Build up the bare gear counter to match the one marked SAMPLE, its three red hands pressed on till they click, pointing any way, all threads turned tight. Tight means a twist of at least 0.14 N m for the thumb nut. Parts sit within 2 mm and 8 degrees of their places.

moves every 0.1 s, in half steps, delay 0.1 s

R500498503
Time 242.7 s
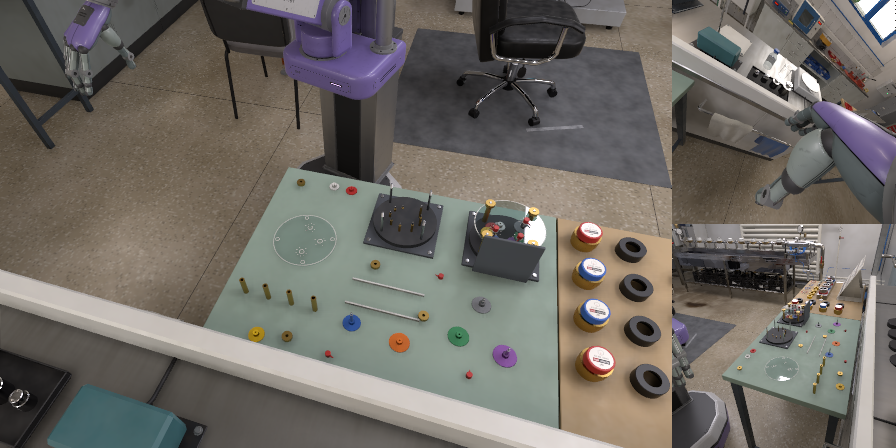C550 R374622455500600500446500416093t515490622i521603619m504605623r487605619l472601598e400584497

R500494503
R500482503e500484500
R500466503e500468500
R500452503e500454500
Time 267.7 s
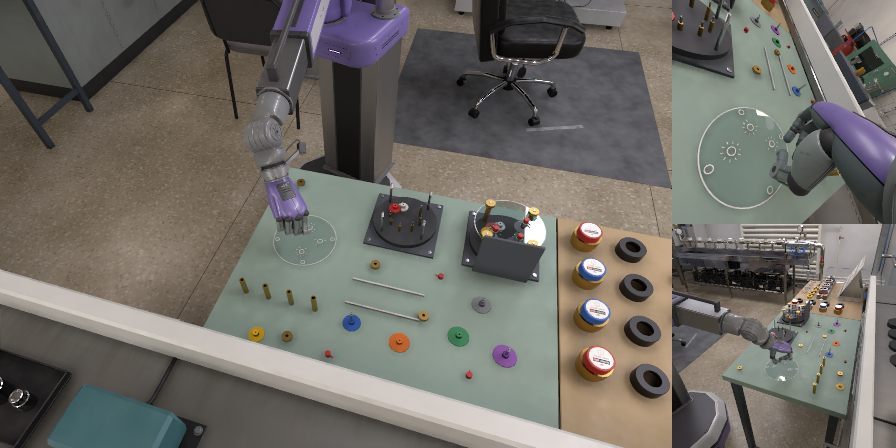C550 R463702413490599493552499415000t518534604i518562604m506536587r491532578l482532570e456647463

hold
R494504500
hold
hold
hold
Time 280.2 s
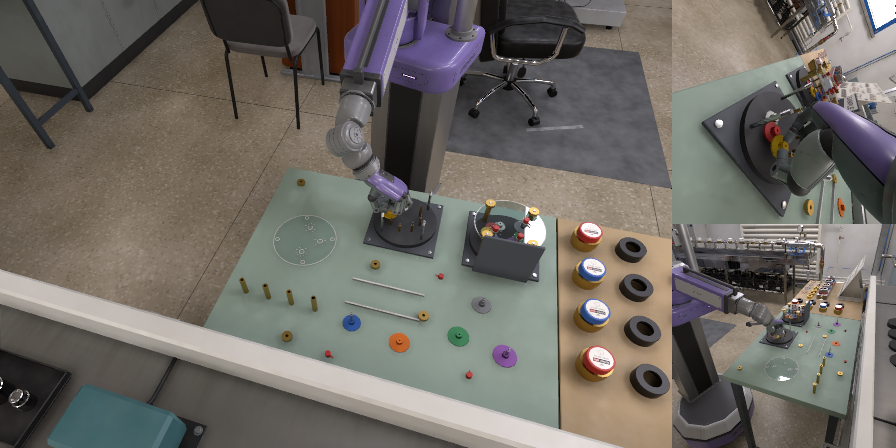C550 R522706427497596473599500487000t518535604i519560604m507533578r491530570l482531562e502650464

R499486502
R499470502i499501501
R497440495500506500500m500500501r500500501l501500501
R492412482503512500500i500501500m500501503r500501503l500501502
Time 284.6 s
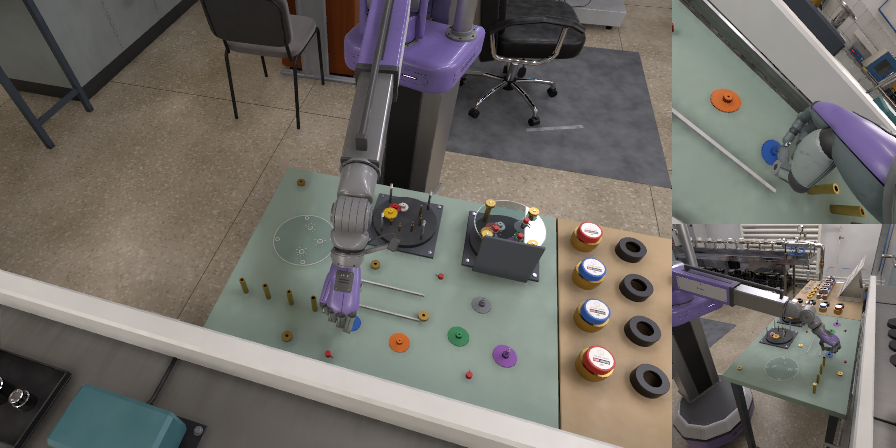C550 R495709359500600500479500402000t517538605i519558604m507536587r491532578l481532571e502654412

Rt501500498i500499499m500500499r500499499l501500499
Rt501501497i500498498m500498496r500499496l502500497
Rt501502498i501496498l502499496
R500496503t500503499m500498496r500499496l502499496
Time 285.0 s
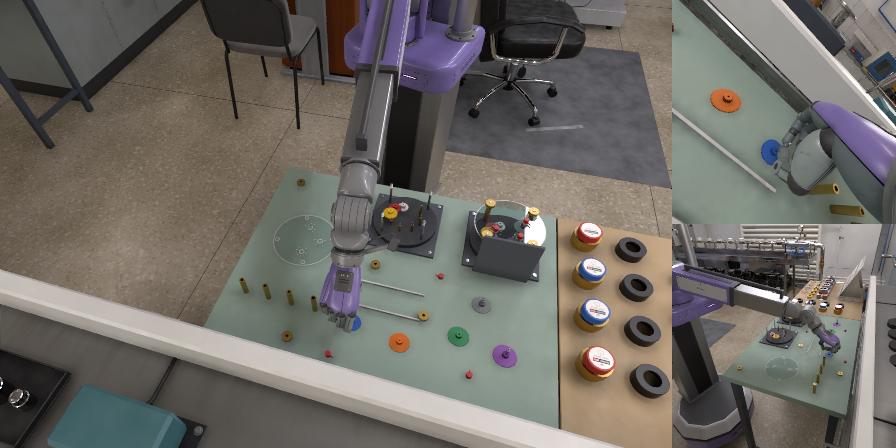C550 R495709359500600500479500402000t518538603i519556603m507536586r491531577l482532569e502654412

R500492503m500498496r500499496l501499496
R500490503t500503499m500498496r500499496l501500497
R499484502m500499496r500499496l501500498
R499472502m500499497r500499496l501501498
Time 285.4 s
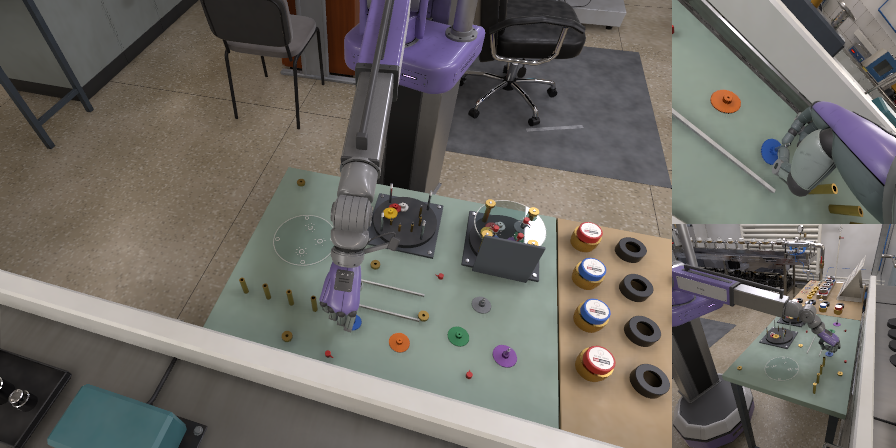C550 R495708359500600500479500402000t517538604i520555603m507533580r492530573l483530564e502653412

R502448507500504500500
R505420515500508500500m500500497r500500497
R514402539500520500500
R527396569500540500500
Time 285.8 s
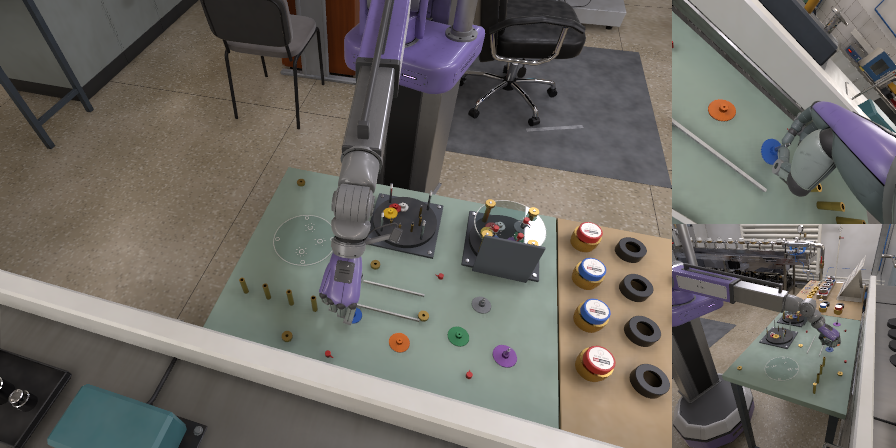C550 R496699360500600500477500403000t517538604i520555603m507533577r492529570l483531561e503645413

R540412599500558500500
R550442619500568500500
R554472627500574500500
R554488630502576501500
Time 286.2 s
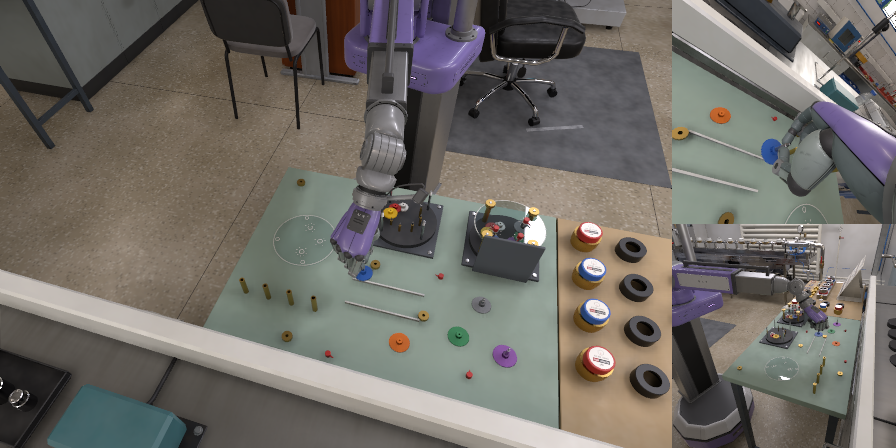C550 R503682377501600500445500416000t517538604i520555603m507533575r492529569l483531561e517631428

R554496630502576501500
R554498630503576500500
R554500627503574500500
R549500617503570500500
